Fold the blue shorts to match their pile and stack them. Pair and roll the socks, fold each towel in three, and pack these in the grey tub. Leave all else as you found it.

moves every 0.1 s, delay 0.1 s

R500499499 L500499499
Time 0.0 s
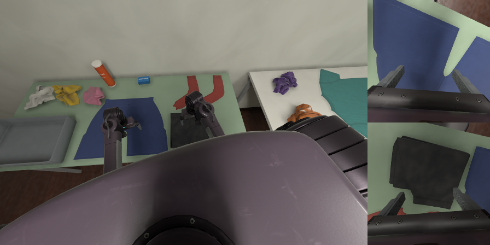C565 R510670333500600500406500467110e549622252 L415683321500600500406500467110e439621234 E480565

E509497
E532488
E565477
E597465
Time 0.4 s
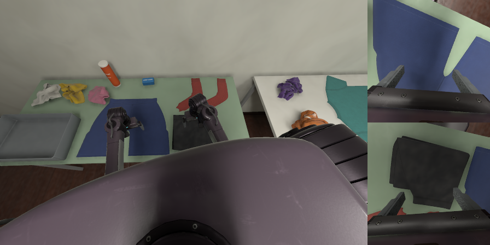C562 R521670330500600500402500478110e551622245 L425684329500600500402500478110e440621240 E487562

E622456
E633452
E630453
E613459
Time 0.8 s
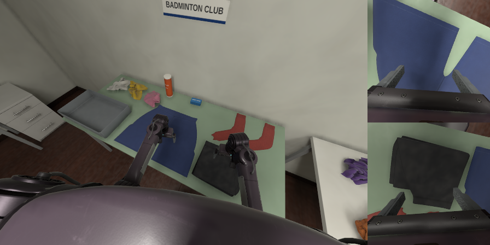C551 R567674301500600500405500532110e549626213 L485687350500600500405500532110e451625266 E518551

E583470
hold
hold
hold
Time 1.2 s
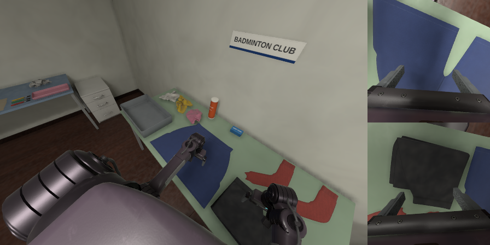C545 R584676277500600500418500557110e542628198 L519689347500600500418500557110e463627277 E534545

hold
hold
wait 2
B501501500
B505505502
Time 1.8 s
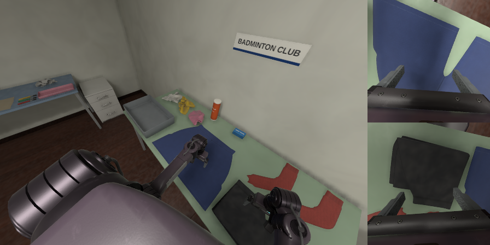C545 R584676277500600500418500558110e541628198 L519689347500600500418500558110e463627277 E535545

B511511506
R499500501 B518519510
B525526513
B531532515
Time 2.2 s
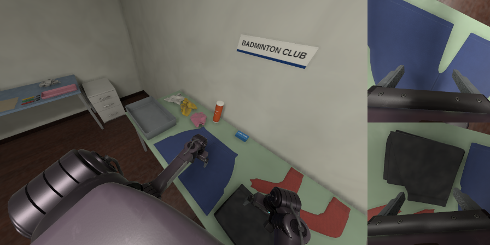C545 R584676278500600500418500558110e541628200 L519689349500600500418500558110e463627279 E535545

B536537518
L499500499 B539542520
B542545522
B544547523
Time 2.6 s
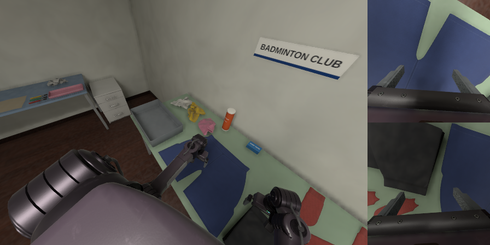C545 R584676277500600500418500558110e541628198 L519689347500600500418500558110e463627277 E535545

B546549524
B546549524
B545548524
B543545523
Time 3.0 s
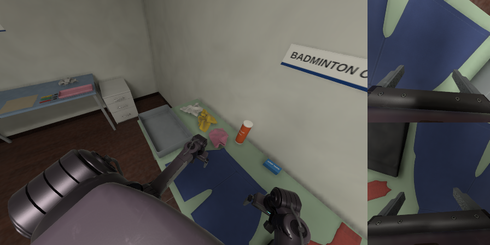C545 R584676276500600500418500558110e541628197 L519689347500600500418500558110e463627276 E535545

B540542521
B536538518
B531533516
B526527513
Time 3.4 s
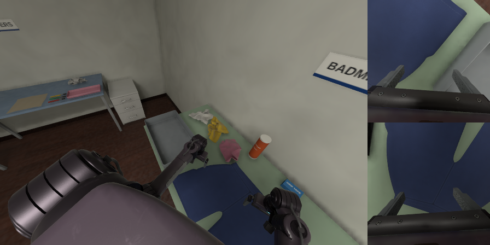C545 R584676276500600500418500558110e541628196 L519689346500600499418500558110e463627275 E535545

B520520510
B513514507
B506507503
hold
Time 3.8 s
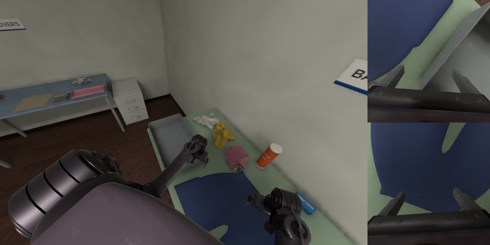C545 R585676275500600499418500558110e541628195 L520689346500600499418500558110e463627275 E535545

hold
hold
hold
hold
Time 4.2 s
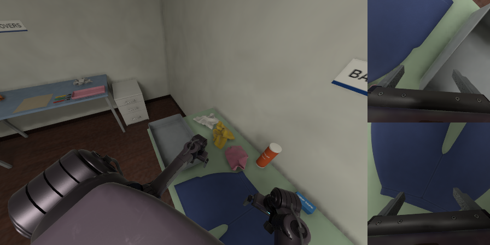C545 R584676277500600500418500558110e541628198 L519689348500600500418500558110e463627278 E535545

hold
hold
hold
hold
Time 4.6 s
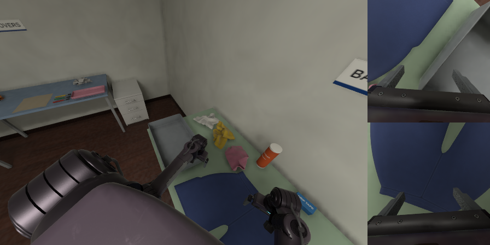C545 R585676277500600500418500558110e541628197 L520689347500600500418500558110e463627276 E535545

hold
E489504
E464512
E430524
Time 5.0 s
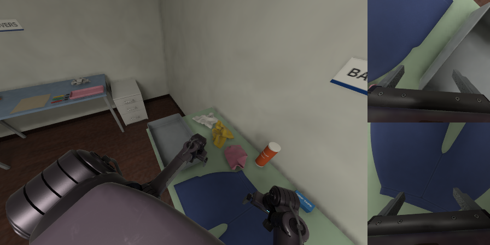C546 R582676281500600500416500554110e543627200 L514689348500600500416500554110e461626275 E532546

E398535
E377542
E371544
E381540
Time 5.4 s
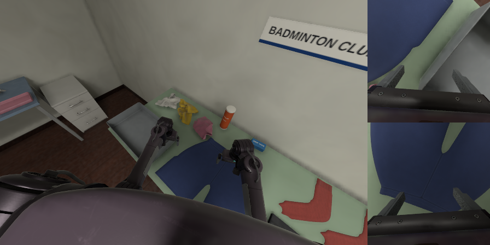C556 R549672317500600500400500508110e552624227 L457686344500600500400500508110e444623255 E504555

E405532
E441520
hold
hold
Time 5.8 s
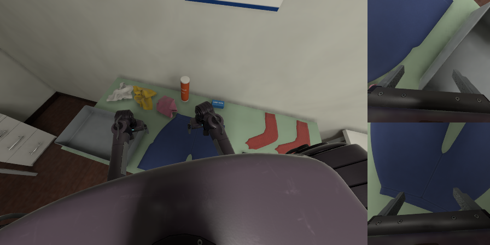C562 R519671330500600500403500476110e551623246 L423684327500600500403500476110e440621238 E486562

hold
hold
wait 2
R494501508503503501460 L503498492500503500460
R486503518505506501460 L506497485500506500460
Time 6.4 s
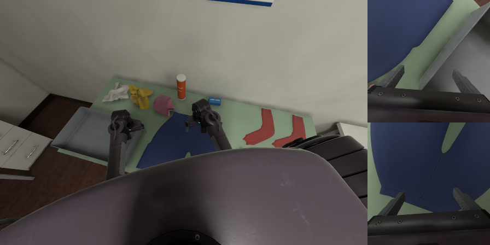C562 R518671331500600500403500475110e551623248 L422684326500600500403500475110e440622236 E485562

R480506527508508501460 L509497477500508500460
R475508533510510502500 L510498472500510500500
R474510535511511502460 L509499469500511500460
R473511535511511502460 L507499469500511500470
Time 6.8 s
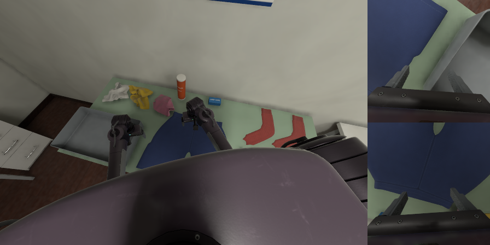C562 R508674344499599513401500488083e553622260 L426683316500600500401500489073e442623225 E485562

R473511534511511501500 L505500469500511500500
R472512534512512500500 L504501469500511500500
R473514533512511500500 L503504468500511500500
R474515532511511500500 L502507467500511500500
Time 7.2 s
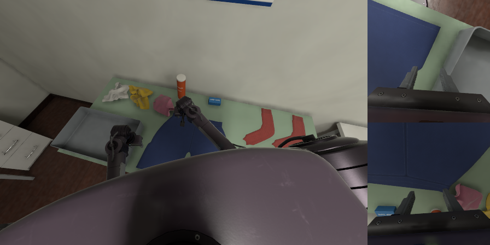C562 R496680359502596529400501506051e552619275 L428683302500600500400500505050e445622212 E485562

R473516531511511499500 L500510466500511500500
R474516530511511499500 L499511467500511500500
R480513523509509499500 L499510474500509500500
R486509515506506499500 L499508482500506500500
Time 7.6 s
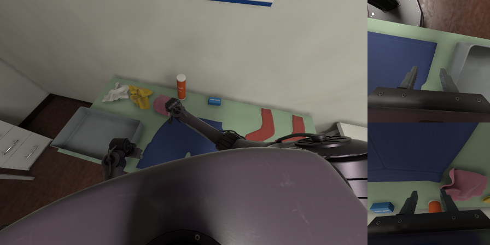C562 R485687373510590542402500522050e538612288 L428687288500600500402500522050e447619200 E485562

R493504507 L500503490
hold
L502499500500500500500
hold
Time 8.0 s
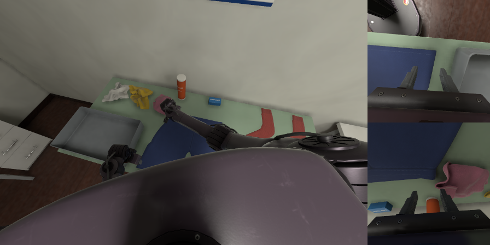C562 R483689376512588545403500526050e535611290 L428689285500600500403500526050e447618198 E485562

hold
hold
hold
R501498498
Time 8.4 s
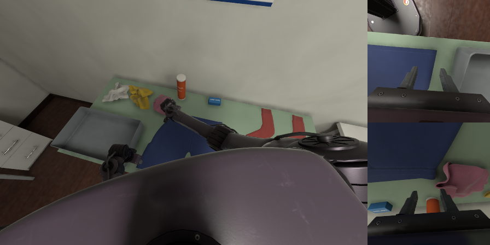C562 R483689376512588545403500526050e535611290 L428689285500600500403500526050e447618198 E485562

hold
hold
hold
R501500499 L500500499
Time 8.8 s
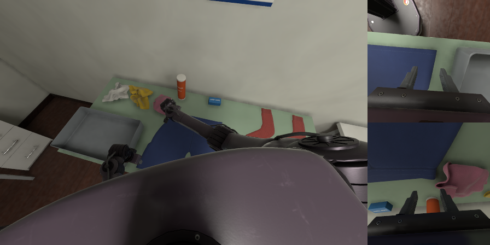C562 R483689376512588545403500526050e535611289 L428689285500600500403500526050e447618199 E485562

R501504499e499504501 L500505499e500506502
R500512499e499512502 L501513499e500514502
R501520499e498518501 L501519499e499520502
R501522500e497519501 L501522499e499522502
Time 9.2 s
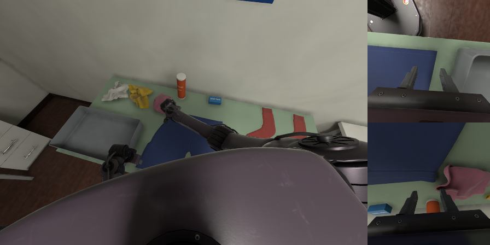C562 R483690376512588545403500526050e535611290 L428690285500600500403500526050e447618199 E485562

R500520499e498520501 L500521499e499522502
R500515499e501519501 L501516499e501520502
R501507499e501511501 L501507499e502512502
hold
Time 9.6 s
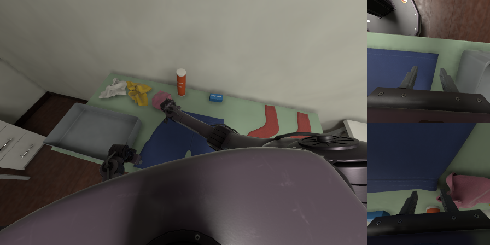C562 R483689376512588545403500526050e536611290 L428689285500600500403500526050e447618198 E485562

hold
hold
hold
R501504500 L500505499
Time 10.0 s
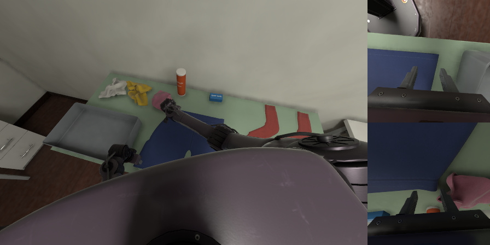C562 R483689376512588545403500526050e535611290 L428689285500600500403500526050e447618199 E485562

R501509502 L500510498
R501514504501501500500 L500516497
R500516504 L500519497
R500513503 L499516497
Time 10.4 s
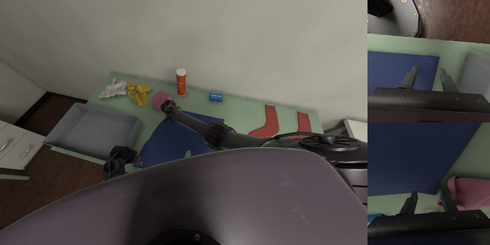C562 R483695378513588546404500526050e530608292 L427696284500600500403500526050e444618199 E485562

R500508502 L500511498
R501504500 L501505498
hold
L501499499
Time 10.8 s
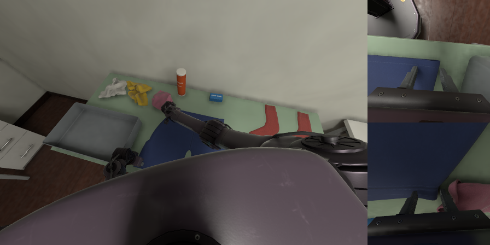C562 R482697378513588546404500526050e527606293 L427699284500600500403500526050e443618199 E485562

hold
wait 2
R502498499
L502499499
hold
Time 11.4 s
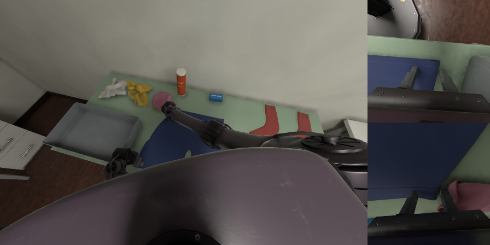C562 R483697378513588546404500526050e528606293 L427699284500600500403500526050e443618199 E485562

hold
hold
R501500499
R502501500 L500502499
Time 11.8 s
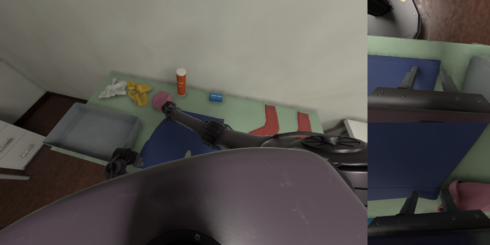C562 R483697378513588546404500526050e528606293 L428699284500600500403500526050e443618199 E485562

R502502501 L500503500
R501502501 L501503500
R501502501 L501502500
R502502500 L501502499
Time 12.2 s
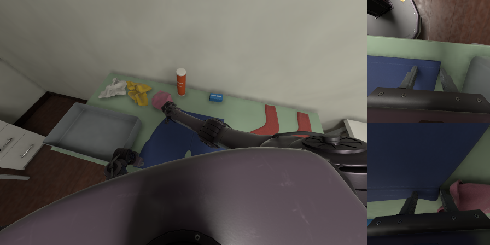C562 R483699379513588546404500527050e525604294 L427700284500600500403500526050e443619199 E485562

R502501500 L501502499
R502501501 L501502499
R502502501 L501503499
R502503500
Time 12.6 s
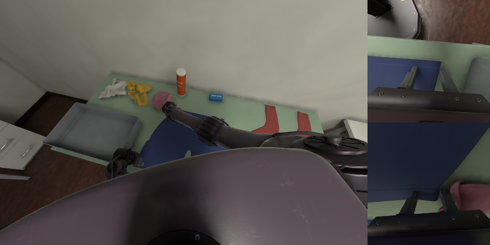C562 R483700380513588546404500526051e523602296 L427701284500600501403500526050e442619200 E485562

L501502499
L501502499499500501500
R502502500500500501497
R502502499500500501509
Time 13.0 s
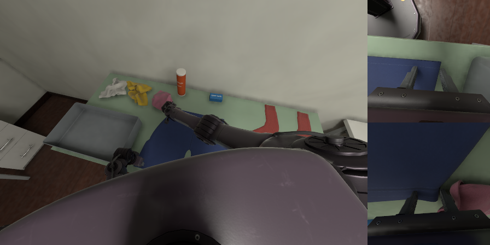C562 R483700381513588545404501527051e522601296 L427701285500600500403500526050e442619200 E485562

hold
hold
R502502499500499501490
hold
